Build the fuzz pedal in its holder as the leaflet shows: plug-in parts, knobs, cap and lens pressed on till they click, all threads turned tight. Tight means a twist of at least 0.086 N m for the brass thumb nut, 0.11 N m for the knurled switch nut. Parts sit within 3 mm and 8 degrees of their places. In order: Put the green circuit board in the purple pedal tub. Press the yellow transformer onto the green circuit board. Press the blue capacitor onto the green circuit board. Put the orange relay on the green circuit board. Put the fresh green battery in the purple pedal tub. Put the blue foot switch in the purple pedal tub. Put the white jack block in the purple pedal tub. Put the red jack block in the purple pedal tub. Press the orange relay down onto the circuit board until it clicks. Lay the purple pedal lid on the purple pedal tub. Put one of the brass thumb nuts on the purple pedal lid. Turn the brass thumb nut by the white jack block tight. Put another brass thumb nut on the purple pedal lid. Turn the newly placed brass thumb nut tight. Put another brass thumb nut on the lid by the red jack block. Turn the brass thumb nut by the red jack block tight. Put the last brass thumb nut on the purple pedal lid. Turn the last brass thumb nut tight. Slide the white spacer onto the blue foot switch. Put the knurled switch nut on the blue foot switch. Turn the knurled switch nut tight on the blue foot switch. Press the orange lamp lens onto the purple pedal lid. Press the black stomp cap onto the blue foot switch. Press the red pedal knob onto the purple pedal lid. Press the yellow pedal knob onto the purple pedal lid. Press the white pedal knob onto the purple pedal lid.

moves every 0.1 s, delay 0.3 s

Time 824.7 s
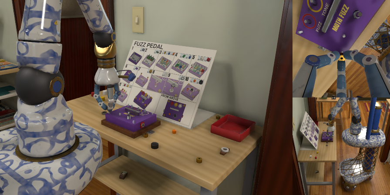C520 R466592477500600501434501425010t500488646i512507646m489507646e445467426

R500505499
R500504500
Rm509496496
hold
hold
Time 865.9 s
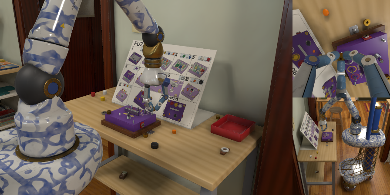C520 R506591475501600501400501502010t500487646i510506646m488507646e460473435

R500501500i493495496
R499503499501500501500
R500505499
R500507500
R499506500
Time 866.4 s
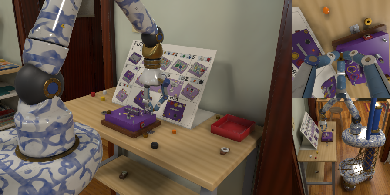C520 R506592475500600501400500502010t500487646i511506646m488507646e461473434

R500505500
hold
hold
R500500501499523500500e494501508
R500499501499546500500
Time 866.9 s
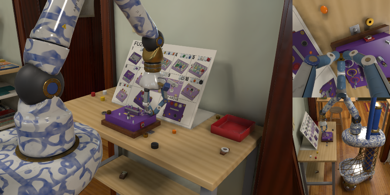C520 R506595475500600502400500502010t500488646i511506646m488507646e462474435

R500499501499555500500m508494495
R500499500500556501500
R501499500500556500500
R501499500500556500500e489503512
R500499500500555500500i491496496m506493496
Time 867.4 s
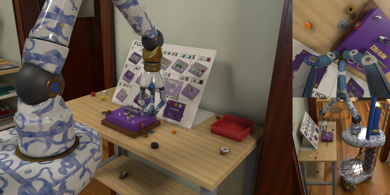C520 R506595475500600500422500562010t500487646i512506647m489508646e459475439

R500499500500555500500
R501499500500556500500
R501500500500556500500
R500499500500555500500
R500499500500555500500e488505514
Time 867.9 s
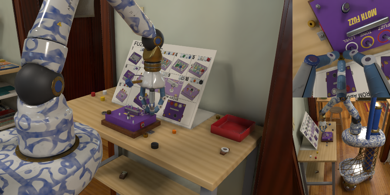C520 R506594475500600501515500599010t500487646i512506647m489507646e454476444

R500500500500555500500
R500499499500555500500
R500499499500556500500
R500500500500556500500e486510516
R500500500500555500500
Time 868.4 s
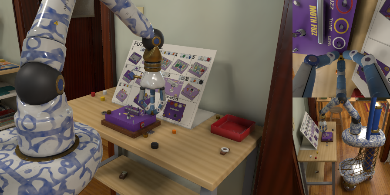C520 R506595475500600500593500536010t500487646i511506647m489507646e449478451

R500499500500555500500
R500499500500555500500e486513517
R500499500500555500500
R499499500500555500500
R499500500500556500500
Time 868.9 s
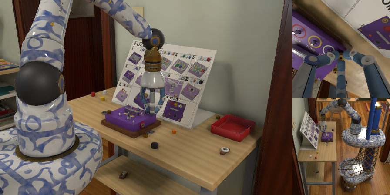C520 R506595475500600500578501437010t500487646i511506647m488507646e442484459

R500500500500556500500e487518518
R500499500500555500500
R500499500500555500500
R500499500500555500500
R500499500500555500500e490521515
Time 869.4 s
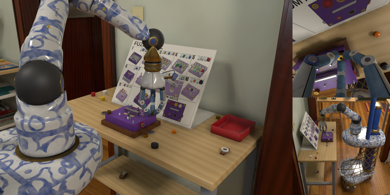C520 R506595475500600500485500401010t500487646i511506647m488507646e435492468

R500499500500552500500
R500499500500533500500
hold
hold
hold
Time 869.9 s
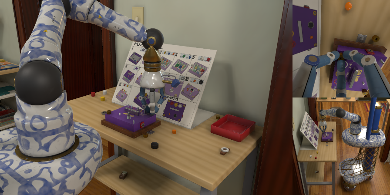C520 R506595474501600500408501460010t500487646i511506647m488507646e430503476

Rt500503498i496498498m503497498
Rt500499500i499500500m501500500
Ri501500500m499500500
Rt500499500i501501500m499501500
Rt500498500i502501500m498501500
Rt500497500i502501500m497501500
Rt500497500i503502500
Ri503502499
hold
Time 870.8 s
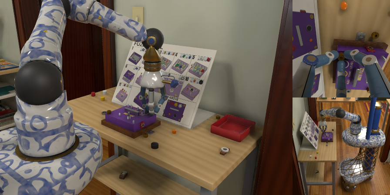C520 R506595474500600500408500461016t500484646i514508647m486508646e430503476

hold
Rm500501500
R500499500
R500496500
R500493500
R500494500500488500500
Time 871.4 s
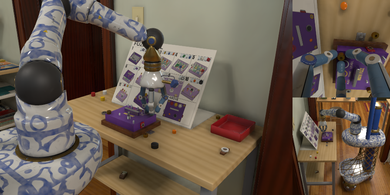C520 R506595474500600500408500461020t500482646i516509646m485508646e430503476

R500497500499464500500
R500499499499448500500m499500500e507483488
R501499499500443500500
R500500500500442500500
R500500500500442500500e510481484
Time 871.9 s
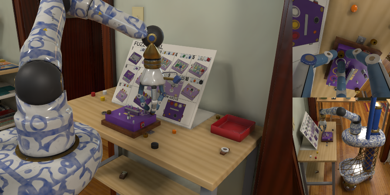C520 R506592475500600500427500432021t500482646i516509646m485509646e430499474

R500499500500442500500
R500499500500442500500
R500499500500442500500
R500500500500443500500e512486483
R501500500500443500500
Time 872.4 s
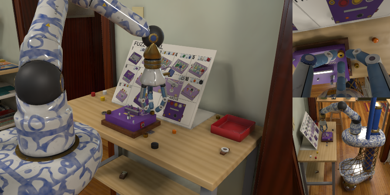C520 R506592475500600500527500404021t500482646i516509646m484509646e436489465

R500499500500442500500
R500499500500442500500e512489484
R500500500500442500500
R500500500500442500500
R500499499500443500500
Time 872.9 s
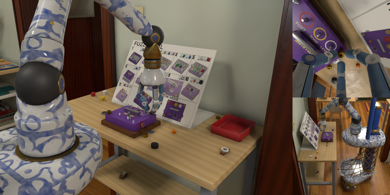C520 R506592475500600500598500480021t500482646i516509646m484509646e443481455

R500499500500443500500
R500500500500442500500e510496490
R500500500500442500500
R500500500499443500500
R500499500499443500500
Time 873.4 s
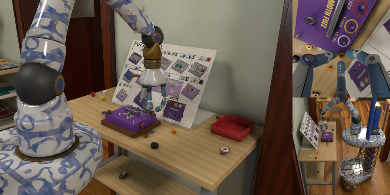C520 R506592475500600501563499577021t500482646i516509646m484509646e450476447

R500499500500442500500
R500500500500442500500
R500500500500443500500
R500500500500443500500e506500493
R500500500500442500500
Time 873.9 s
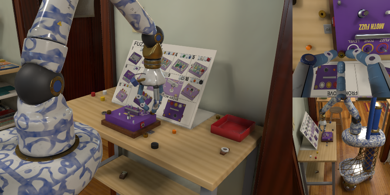C520 R506592475500600501451500587021t500482646i516509646m484509646e456474440

R500500500500442500500
R500499499500442500500
R500502500500455500500
R500507500500479500500
R500508500500495500500
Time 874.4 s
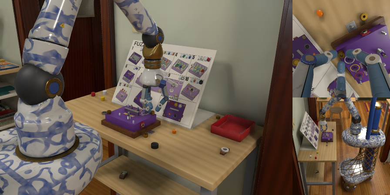C520 R506592475500600501400500508021t500482646i516509646m484509646e460474436

hold
hold
hold
Rt500505500i496498500m504498500
hold
Rt500505500i496498500m504498500
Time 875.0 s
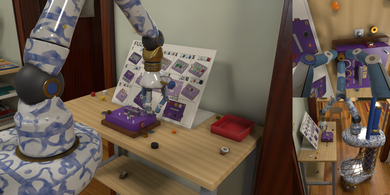C520 R506594475499600501402500478021t500482646i516509646m484509646e462474436

Rt500501500
Rt500503498i496498498m504498498
hold
R500500500500513500500t500504498i496498498m505497497
R500500500500536500500t500505498i496497498
R500500500500552500500i495497498m506496497e491501510
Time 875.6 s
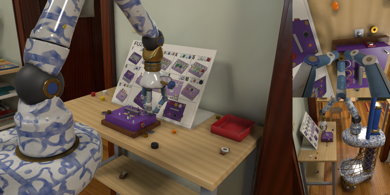C520 R506594475500600501402500478012t500486646i512507646m487507647e462474436

R500500500500557500500t500506498i494497497m506495497
R500499500500558500500i493497496m507494496
R500499499500558500500t500507497i492496496m508494496
R500500500500558500500i491496496m508493496
R500500500500558500500e490503512
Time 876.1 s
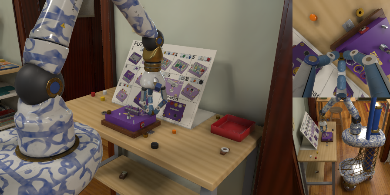C520 R506595475500600501416499554010t500487646i512506646m489507646e458475440

R500500500500558500500m508493495
R500500500500558500500
R500500500500558500500e489505513
R500500500500557500500
R500500500500557500500
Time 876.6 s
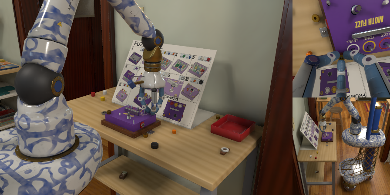C520 R506595475500600500498500600010t500488646i511506646m489507646e454476444

R500500500500558500500e488507514
R500500500500558500500
R500500499500558500500e487509516
R501500499501558500500
R500500500500557500500
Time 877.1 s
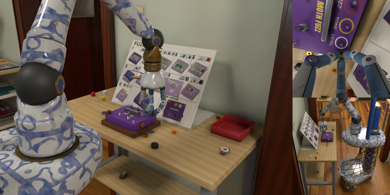C520 R506595475500600500588500548010t500487646i511506646m489506646e448479451

R500499500500557500500t500508496i491496495m507495496e485514518
R500500500500558500500
R500500499500558500500
R501500499500558500500
R501500499500558500500
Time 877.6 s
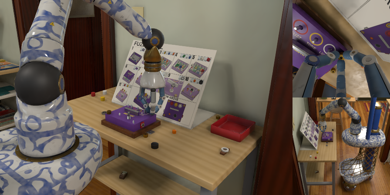C520 R506595475500600500577500436010t500487646i511506646m489506646e439486462

R500500500500557500500e487520519
R500500500499557500500
R500500499499558500500
R500500499500558500500
R500500499500558500500m508496496e492521513
